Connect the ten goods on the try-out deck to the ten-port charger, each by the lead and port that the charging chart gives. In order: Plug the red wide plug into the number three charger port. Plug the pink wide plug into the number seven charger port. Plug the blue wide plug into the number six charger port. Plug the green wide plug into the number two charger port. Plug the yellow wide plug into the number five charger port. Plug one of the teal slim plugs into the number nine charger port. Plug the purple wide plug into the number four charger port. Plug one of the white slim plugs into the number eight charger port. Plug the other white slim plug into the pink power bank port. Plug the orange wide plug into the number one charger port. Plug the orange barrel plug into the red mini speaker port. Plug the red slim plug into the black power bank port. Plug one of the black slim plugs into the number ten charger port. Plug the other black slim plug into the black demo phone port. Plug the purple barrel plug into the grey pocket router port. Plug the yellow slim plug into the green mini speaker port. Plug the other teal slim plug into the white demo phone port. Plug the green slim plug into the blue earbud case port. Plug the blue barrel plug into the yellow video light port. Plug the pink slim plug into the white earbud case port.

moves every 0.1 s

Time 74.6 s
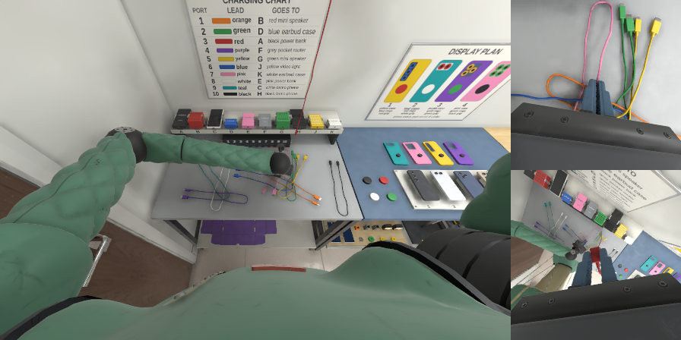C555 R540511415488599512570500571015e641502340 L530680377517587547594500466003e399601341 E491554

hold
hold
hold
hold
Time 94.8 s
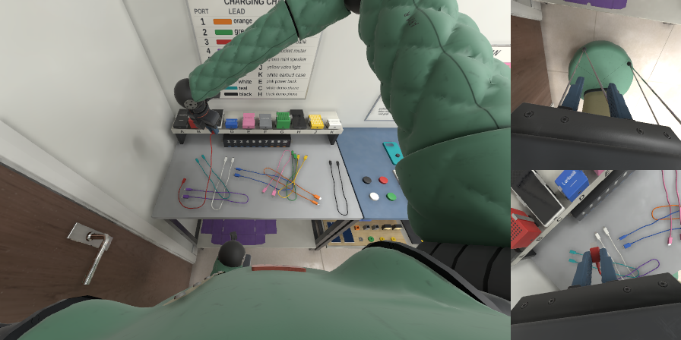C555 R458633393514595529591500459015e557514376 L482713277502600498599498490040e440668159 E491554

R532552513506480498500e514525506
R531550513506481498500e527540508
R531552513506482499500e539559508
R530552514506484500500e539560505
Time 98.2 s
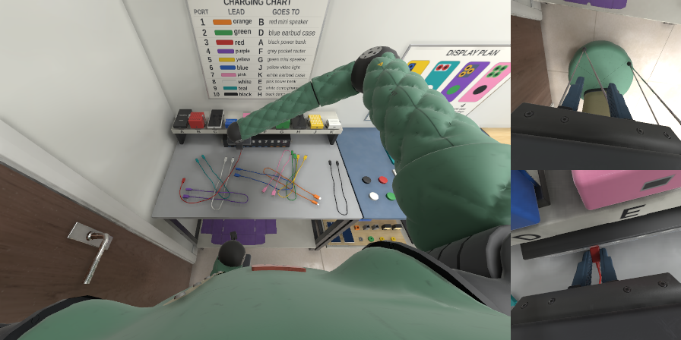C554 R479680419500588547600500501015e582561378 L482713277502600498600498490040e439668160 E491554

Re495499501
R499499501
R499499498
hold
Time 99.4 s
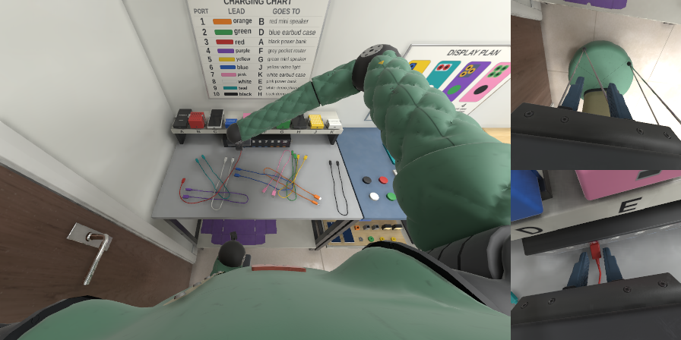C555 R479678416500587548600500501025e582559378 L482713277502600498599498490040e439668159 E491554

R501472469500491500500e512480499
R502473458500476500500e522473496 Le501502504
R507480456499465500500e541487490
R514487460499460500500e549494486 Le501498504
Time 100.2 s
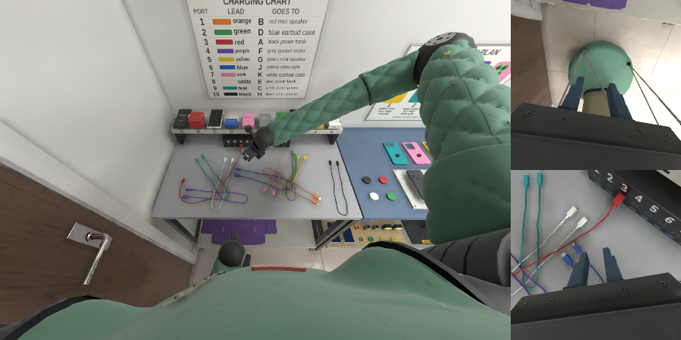C555 R490668388461588528558500582025e613550369 L481712277502600498600498490040e438668159 E491554

R519502474500461500500
R515499479500466500500e481444505
R514500481499470499500e464440509
R513499486500475499500e468452507
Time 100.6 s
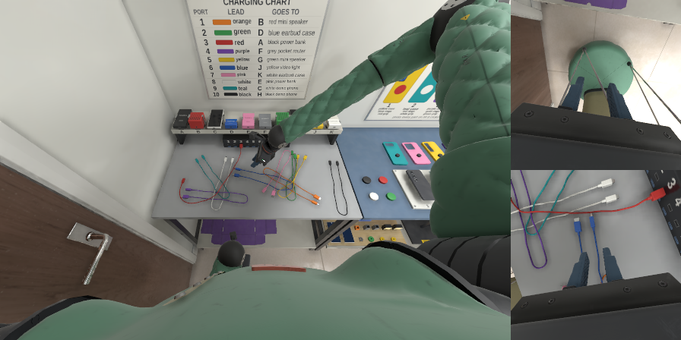C555 R497668379453588507513500599025e610531369 L481713277502600498600498490040e438668159 E491554

R512500488500480500500e485477502
R510499489500483500500e496491500
R509500489500484500500e506503498
R507499489500483499500e521519494
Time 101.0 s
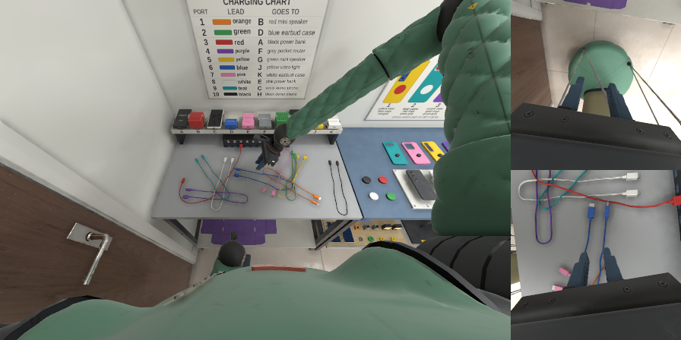C555 R501669376452588495488499599025e610526368 L482713277502600498600498490040e438668159 E491554

R508500486500480499500e541540487
R512500482500475500500e552557480
R516500481500472500500e548558478
R519500478500468500500e540557477
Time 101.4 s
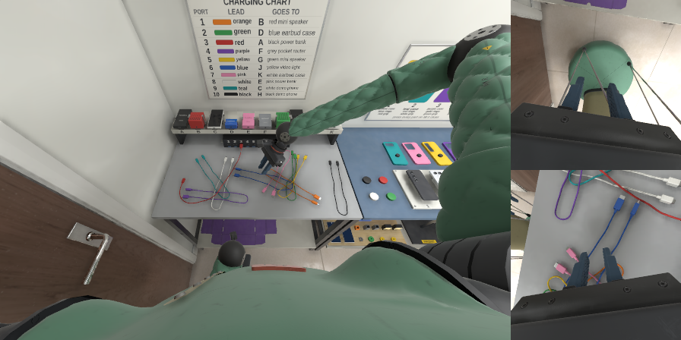C555 R507669369458588478452500588025e628545361 L481713277502600498600498490040e438668159 E491554

R522500474500463500500e526547482
R524503470500462500500e512524491
R524503469500462500500
R521508473500467500500
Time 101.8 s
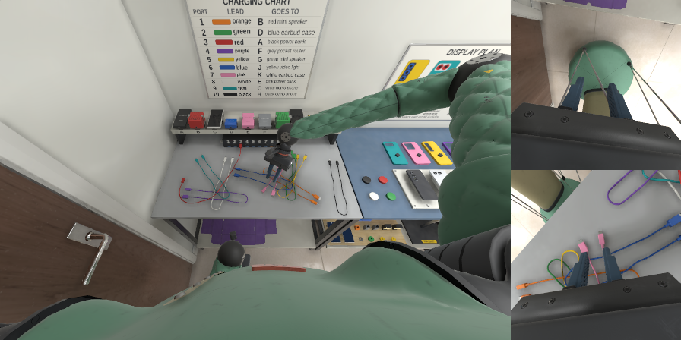C555 R517671357476588459414500550025e635556356 L481713277502600498600498490040e438668159 E491554

R516514480500474500500
R510512488500485500500
hold
R500499499500499499500
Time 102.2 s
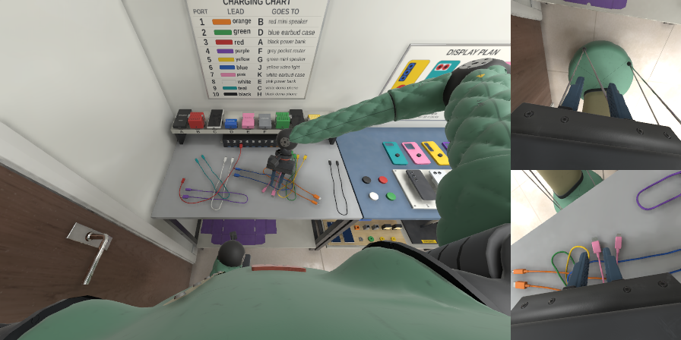C555 R521675353483588455406499534025e634559357 L481713277502600498599498490040e438668159 E491554

R499499499
Re498498502
R499499499501500500500
R499498499
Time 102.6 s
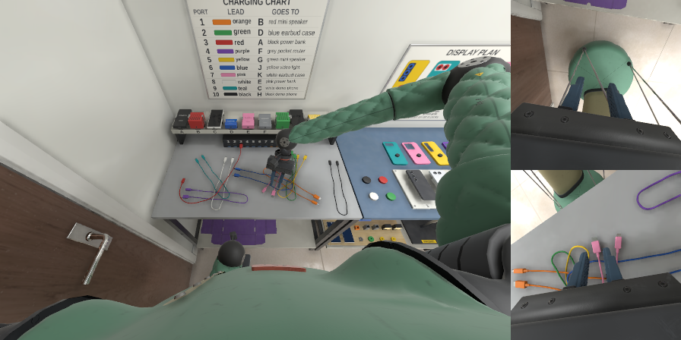C555 R521675353484588456406500533025e634558358 L481713277502600498599498490040e438668159 E491554

hold
R499499498500500500495
R496504490500499500500
R493510480500498500500
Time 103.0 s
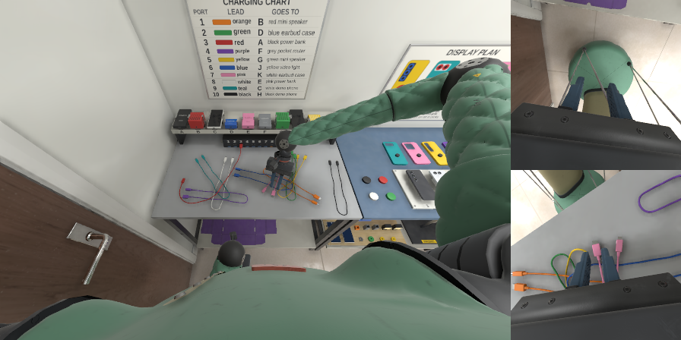C555 R520676350484588455405500532020e633559358 L481713277502600498600498490040e438668159 E491554

R492515478e489510506
R493518481500498500500
R495517489
R498514495
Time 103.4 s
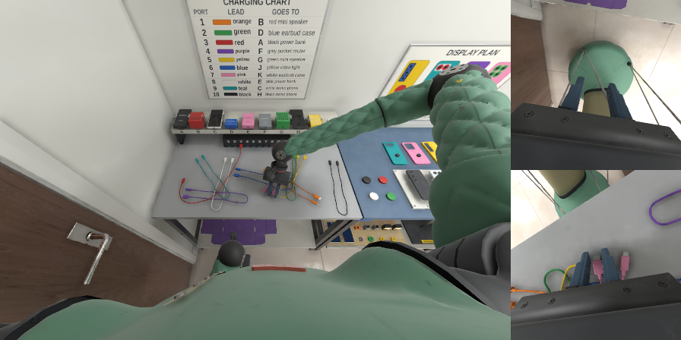C555 R518684344485588455405500530020e629564360 L481713277502600498599498490040e438668160 E491554

R501507503
R503502508
R503499511
R503499510
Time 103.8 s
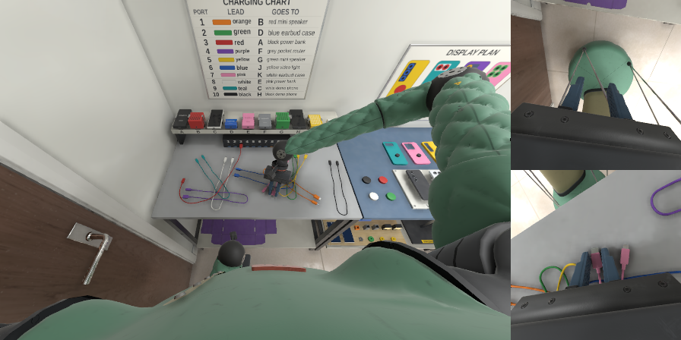C555 R519686348485588455405499530020e629565360 L481713277502600498600498490040e438668159 E491554

R502499507
hold
hold
R499498499501500499480
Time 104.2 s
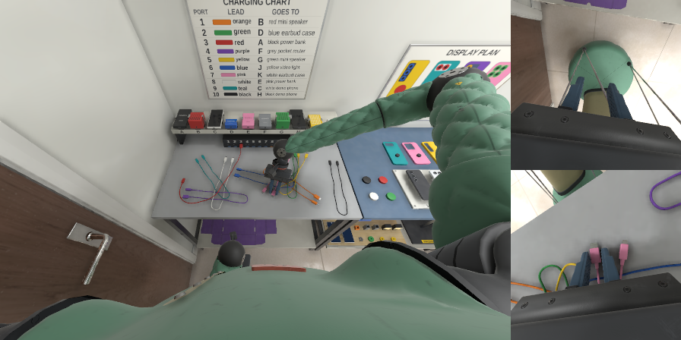C555 R520686349485588455405500530020e630565359 L481713277502600498599498490040e438668159 E491554

hold
R499498499500500500500
hold
hold
hold
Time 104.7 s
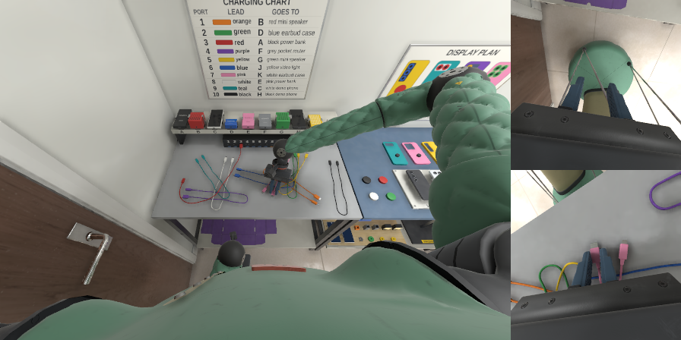C555 R520686349486588455405500530015e629565359 L481713277502600498599498490040e438668159 E491554

R500481500e503487500
R501461503
R505446512501500499500
R510439521502500499500e519467489 Le501501503
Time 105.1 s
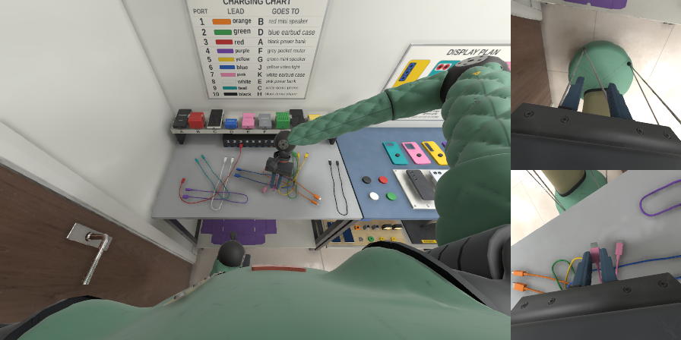C555 R521672352486589456405500530015e634556357 L481713277502600498599498490040e438668159 E491554

R514439529502500499500e519465487 Le502501503
R516443534503500499500e517470487
R517443538504500498500e516470487
R518444538504501498500e514471487
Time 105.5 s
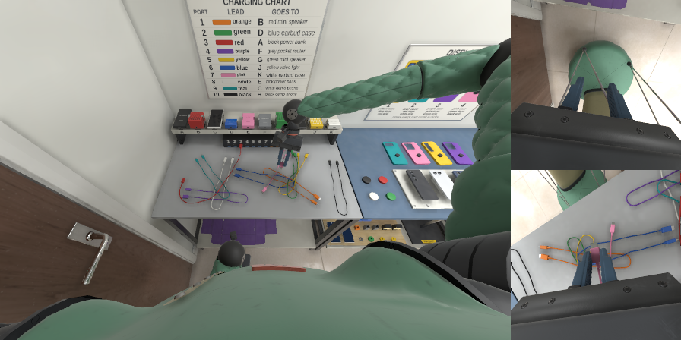C555 R528648366487591461405500531015e642542352 L481713277502600498600498490040e438668159 E491554

R517444537504501498500e513474487
R517443538505500498500e510476488
R516444536505500498500e507476490
R515443535505501498500e504478492
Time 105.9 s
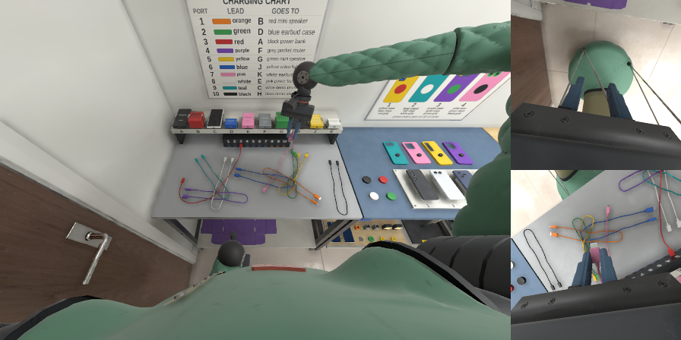C555 R535624382488594467405499532015e647531346 L481712277502600498599498490040e438668159 E491554

R515441537506501497500e503478493
R514442535506500497500e501479494
R514441535505500498500e498479496
R514441534505501498500e498480496
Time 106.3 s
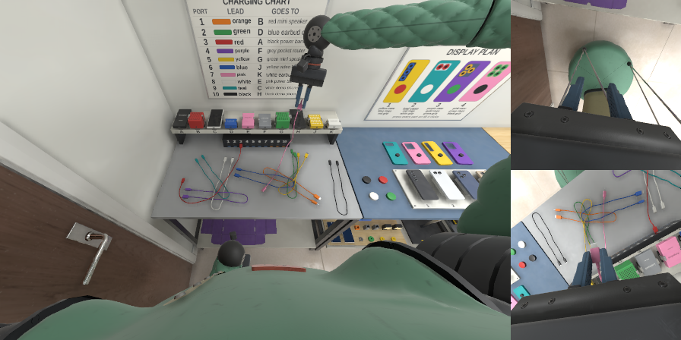C555 R541599398491596474405500532015e648521343 L481713277502600498600498490040e438668159 E491554

R512438531505501498500e496479497
R510437526505500498500e494478498
R508433520504500498500e494477497
R505433513503501498500e493478498
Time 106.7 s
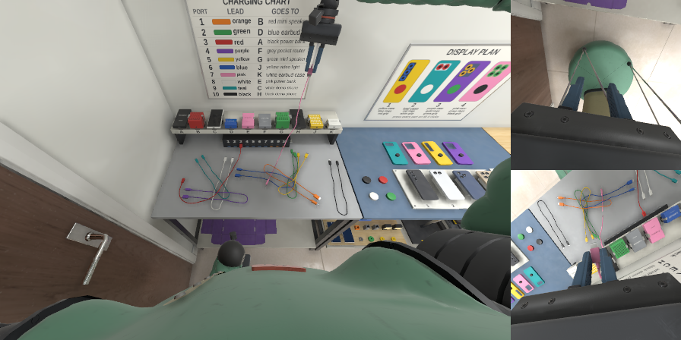C555 R546573410493598481406500533015e647511340 L481713277502600498600498490040e438668159 E491554

R502435507503500499500e493478497
R501440503502500499500e493479497
R500451500e493483498
R499463499e494488500
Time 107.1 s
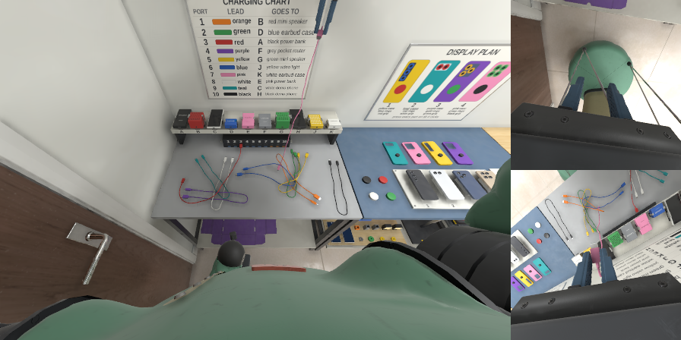C554 R548548413494598484406500534015e645502338 L481713277502600498599498490040e438668159 E491554

R498480498
R499492498
hold
hold
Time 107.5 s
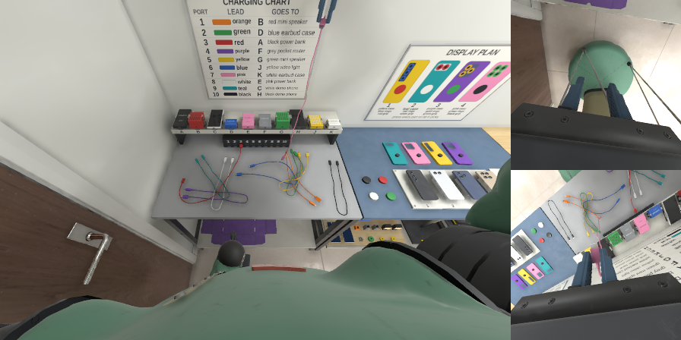C555 R548543413494598483406500534015e644500338 L481713277502600498600498490040e438668159 E491554

hold
hold
R498498498
R498498497
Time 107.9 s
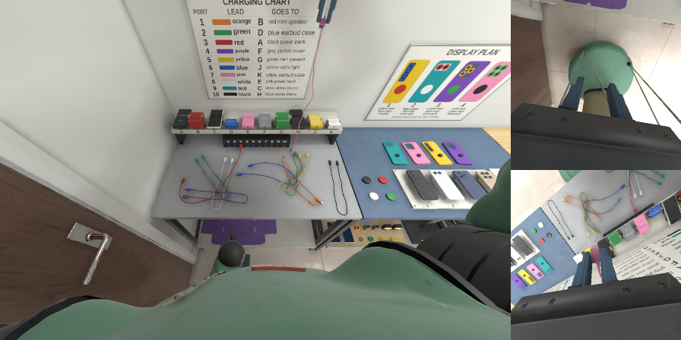C555 R547543412494598484406500534015e644500338 L481713277502600498600498490040e438668159 E491554

hold
hold
hold
hold
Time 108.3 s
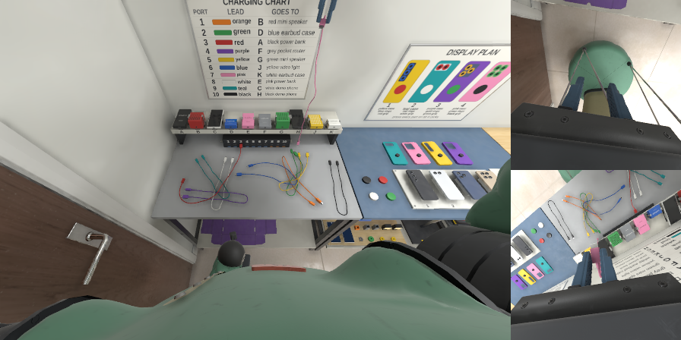C555 R547543412494598484406500534015e644500338 L481713277502600498600498490040e438668159 E491554

hold
hold
hold
hold
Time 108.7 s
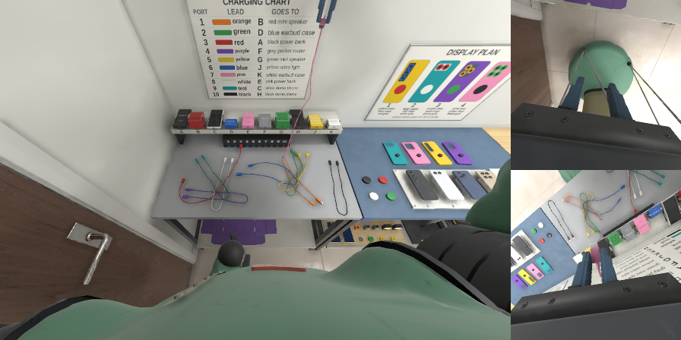C555 R547543412494598484406500534015e644500338 L481713277502600498600498490040e438668159 E491554

hold
hold
hold
hold
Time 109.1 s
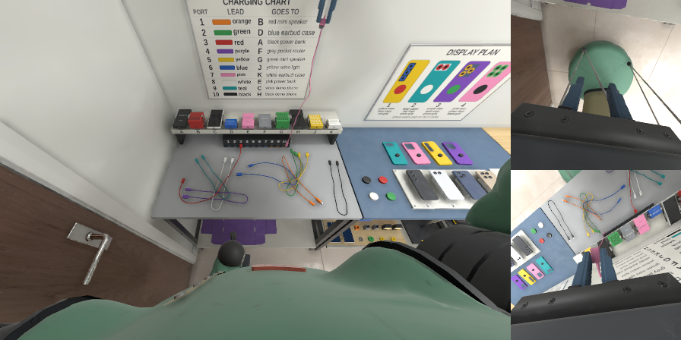C555 R547543412494598484406500534015e644500338 L481713277502600498600498490040e438668159 E491554

hold
hold
hold
hold
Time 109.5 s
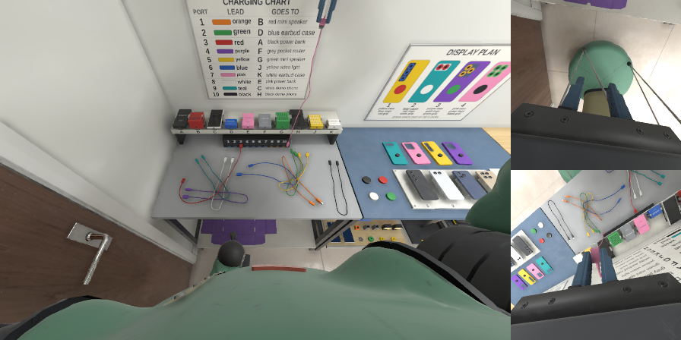C555 R547543412494598484406500534015e644500338 L481713277502600498600498490040e438668159 E491554

hold
hold
hold
hold
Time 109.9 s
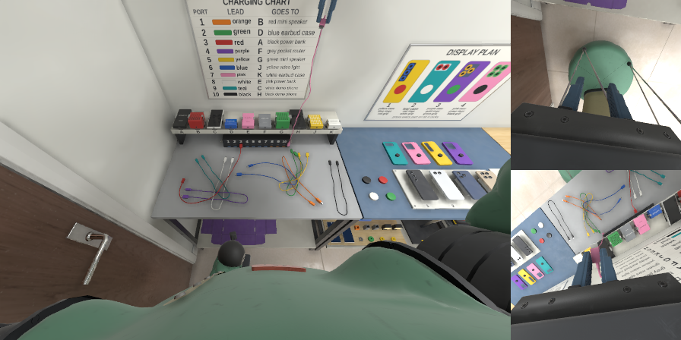C555 R547543412494598484406500534015e644500338 L481713277502600498599498490040e438668159 E491554

hold
hold
hold
hold
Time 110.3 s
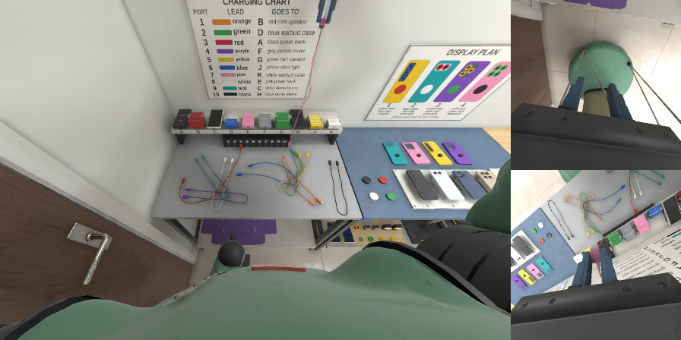C555 R547543412494598484406500534015e644500338 L481713277502600498600498490040e438668159 E491554

hold
hold
hold
hold
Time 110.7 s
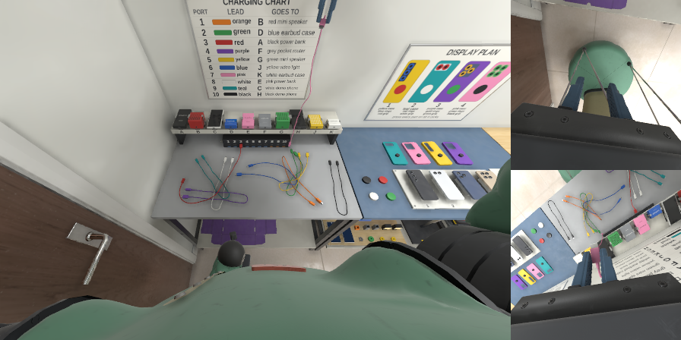C555 R547543412494598484406500534015e644500338 L481713277502600498600498490040e438668159 E491554

hold
hold
hold
hold
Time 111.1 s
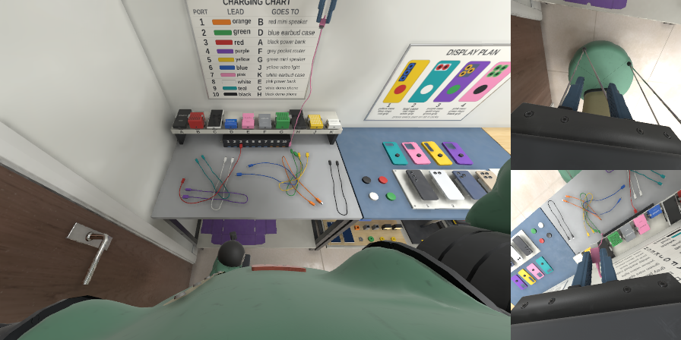C555 R547543412494598484406500534015e644500338 L481713277502600498599498490040e438668159 E491554

hold
hold
hold
hold
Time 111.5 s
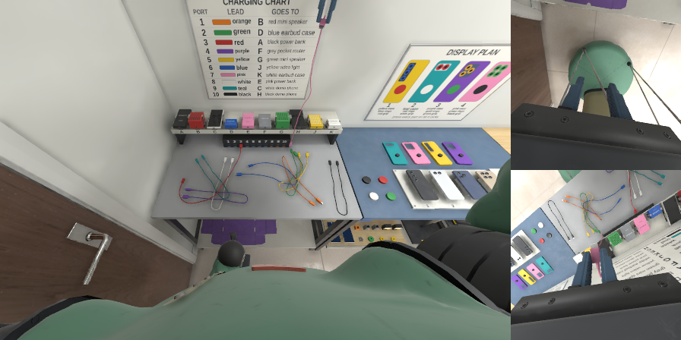C555 R547543412494598484406500534015e644500338 L481713277502600498599498490040e438668159 E491554

hold
hold
hold
hold
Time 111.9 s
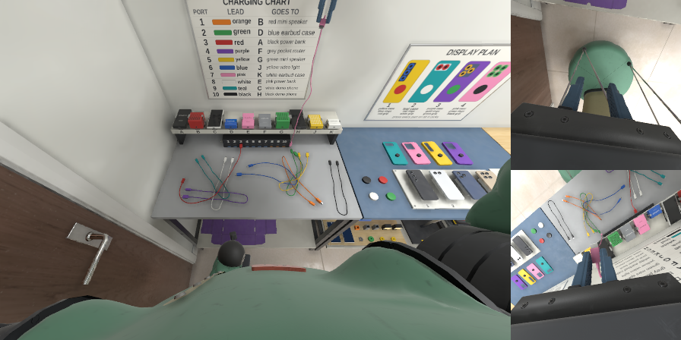C555 R547543412494598484406500534015e644500338 L481713277502600498600498490040e438668159 E491554

hold
hold
hold
hold
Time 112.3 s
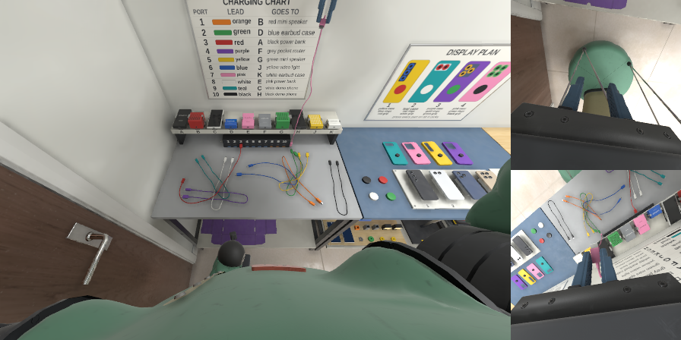C555 R547543412494598484406500534015e644500338 L481713277502600498599498490040e438668159 E491554

hold
hold
hold
hold
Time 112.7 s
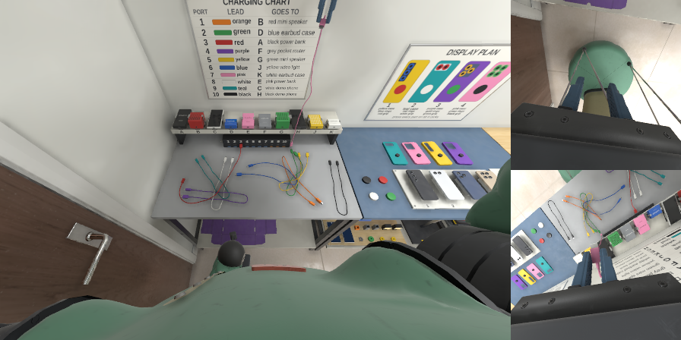C555 R547543412494598484406500534015e644500338 L481713277502600498599498490040e438668159 E491554

hold
hold
hold
hold
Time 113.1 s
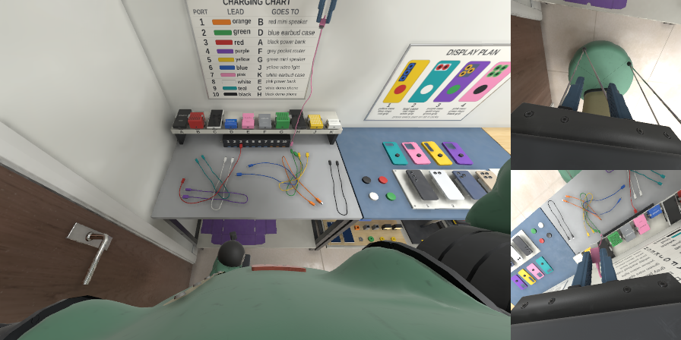C555 R547543412494598484406500534015e644500338 L481713277502600498600498490040e438668159 E491554

R497490491500502500500
R496481482500506500500
R496477475501515500500e508492487
R496479470500523500500e511491483
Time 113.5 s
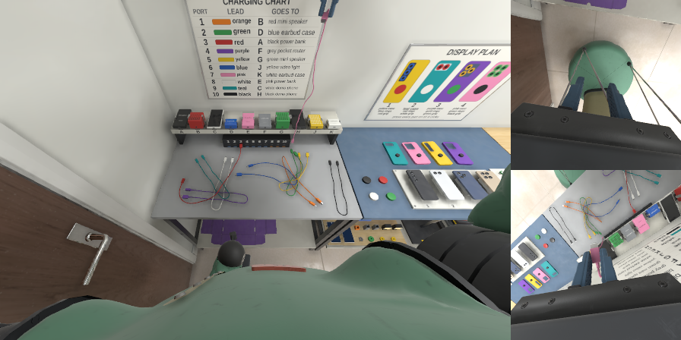C555 R547537406492599485410500544015e646498334 L481713277502600498599498490040e438668159 E491554

R496485468500530500500e515494481
R496492467500534500500e517497480
R495498461499537500500e519499477
R494502453499538500500e522500473
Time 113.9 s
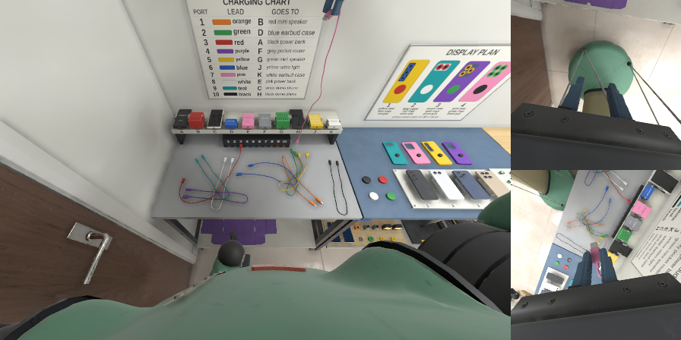C554 R545534392486599490441500581015e654496325 L481713277502600498600498490040e438668160 E491554

R493503444500536500500e523501471
R493504440500533500500e522503472 L499499499
R493504438500529500500e520504474
R493504440499523500500e517504477
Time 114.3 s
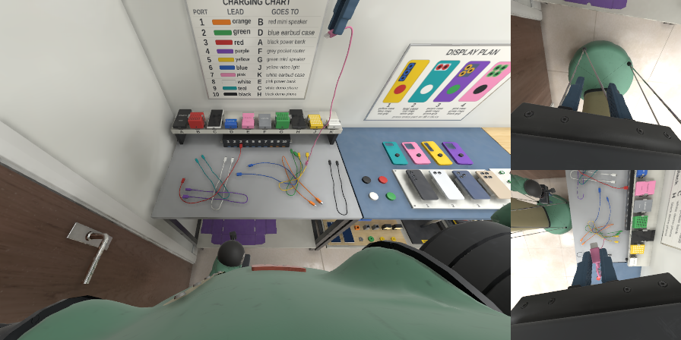C554 R543537369483599499486499599015e663496313 L481713277502600498600498490040e438668160 E491554

R493503445499514500500e514504481
R494503450499506500500e511504484
R495501458e509504488
R496499465e507504491
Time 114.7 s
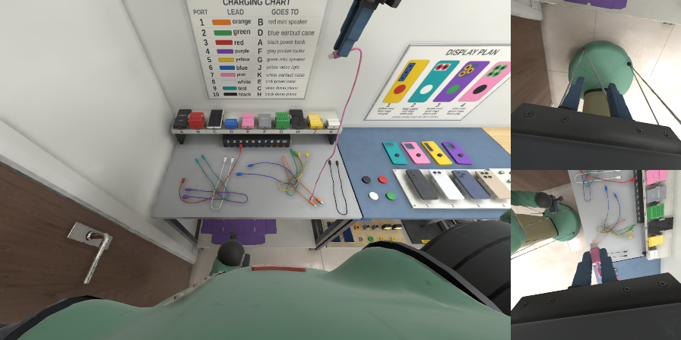C554 R541538348483599501500499600015e667497306 L481713278502600498600498490040e438668160 E491554

R497498469e506503492
R496498471500500500500e505502492
R497498476e504502494
R497498481e503503496
